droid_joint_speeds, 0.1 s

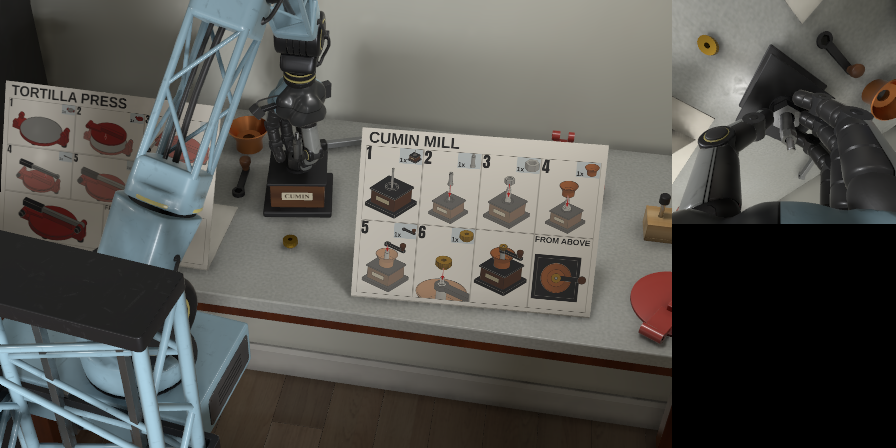R joints 20 32 23 108 -14 40 -37, 699 -3 107, 5 5 -100, 67 74 7, 31, tips 0 -25 176, 30 20 177, 0 30 179, -30 20 177. Torso joints 527. Camera -782 -582 1237, 73 25 -63, 32 -95 0

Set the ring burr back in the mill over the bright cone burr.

[-0.01, 0.01, -0.01, 0.03, -0.01, -0.04, 0.01, 0.89, 0.000, -0.015, 0.003, 0.000, 0.000, 0.000, 0.000, 0.000, 0.000, 0.000, 0.000, 0.000, 0.000]
